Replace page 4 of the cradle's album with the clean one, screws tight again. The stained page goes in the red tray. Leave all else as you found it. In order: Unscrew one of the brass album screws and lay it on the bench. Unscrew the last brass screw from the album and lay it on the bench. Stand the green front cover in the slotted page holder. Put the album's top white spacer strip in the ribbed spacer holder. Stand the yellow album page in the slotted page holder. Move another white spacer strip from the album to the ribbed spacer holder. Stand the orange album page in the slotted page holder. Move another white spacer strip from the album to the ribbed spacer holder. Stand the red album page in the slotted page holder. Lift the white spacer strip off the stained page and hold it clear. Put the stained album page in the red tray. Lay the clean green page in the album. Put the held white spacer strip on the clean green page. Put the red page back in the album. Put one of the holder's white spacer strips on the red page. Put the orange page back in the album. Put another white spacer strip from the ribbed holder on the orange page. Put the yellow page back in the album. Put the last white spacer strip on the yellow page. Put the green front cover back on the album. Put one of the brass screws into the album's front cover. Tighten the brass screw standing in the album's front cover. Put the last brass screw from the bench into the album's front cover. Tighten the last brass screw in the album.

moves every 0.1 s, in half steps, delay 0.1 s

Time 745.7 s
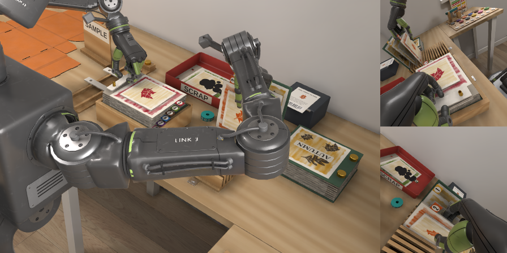C538 R547672502499600498559502581020t515530624i524564626m506565625r490540566l479539560e541629406 L466687539486597482418499558009t517470607i518437608m507455562r490457556l478458551e381632552

L497504497512500490500
L496502498515500490500
Rr500500501 L496500498515500490500
L499498498509500492500
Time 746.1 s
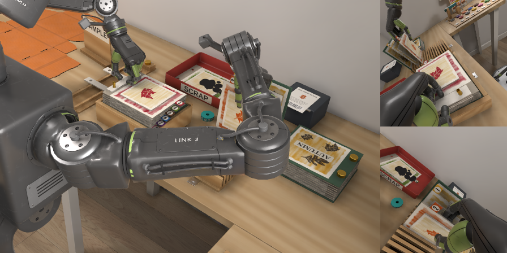C538 R547672502499600498559502581020t515530624i524564626m506565625r490540566l479539560e541629406 L466689539493599492418499558009t517470607i518437608m507455562r490457556l478458551e377631552

hold
hold
Rt500504500i500494500m500495500 Lt500497498i501506497
Lt500499499i500502499
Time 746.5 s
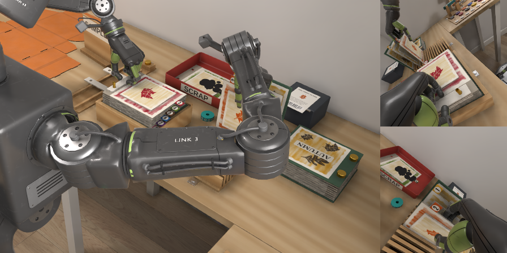C538 R547671502499600498559502581018t515530624i524563626m506564625r490540566l479539560e541629406 L466688539495600494418499558009t517470607i518437608m507455562r490457556l478458551e377631552

Ri500494500m500495500 Lt500501500i500499500
Rt500504501i500494500m500494500 Lt500504500i500497500
Ri500494500m500495500 Lt499506501i499494500
Rt499504500i500493500m500494500 Li499493500m500501505r500500503l500502504
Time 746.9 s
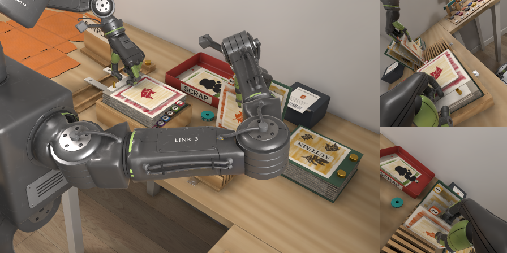C538 R547672502499600498559502581006t516535625i524556626m507556626r490540567l479539560e541629406 L466689539495600493418499558014t517473607i518434608m507455562r490457556l478458551e377631552

Rt499506499m500494499r500500499 Lt500503500m500501506r500501504l500501503
Rt500506498i499497498m500498499 Li500498500m500500506r500502507l501502506
Rt501512496i498495497m499497498r500500497l500501498 Lm500500506r500501504
Rt502518493i498493496m499495496r500500497l501500497 Lm500500506r500499503l500500503
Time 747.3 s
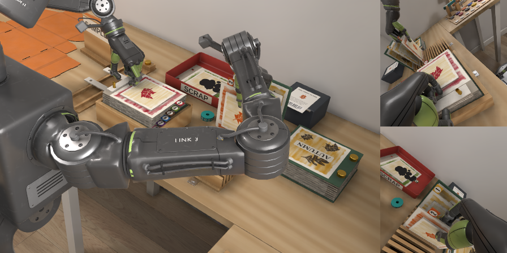C538 R547672502499600498559502581002t515537625i524554626m506554625r490540565l478539558e541629406 L466689539495600493418499558019t517476607i517430608m507456571r490459563l479461557e377631552

Ri498492497m499493496r500500497l501501497 Lr500500502l500500502
Ri498491496r500500497l501501497 Lr500500502l500500502
Rr500500497
Rr500500497l500500498 L497492500502500499500r500501501
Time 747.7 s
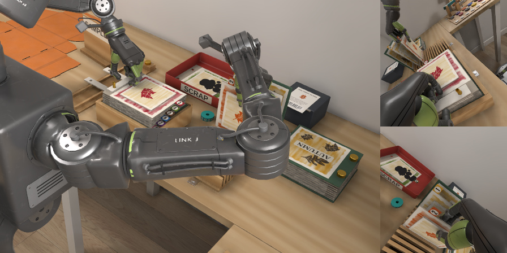C538 R547672502499600498559502581002t515538624i524554625m506554625r490540561l479540555e541629406 L466688539495600494418499558019t517476607i517430608m507456574r490459565l478461559e377631552

Rr500500497l500500498 L496484498503500497500r500501501
R497494500 L496472498505500496500
R497490500t502516495i497491497r500501497l500501498 L496462498506500495500
R497480500 L488454505506496495500e481472495
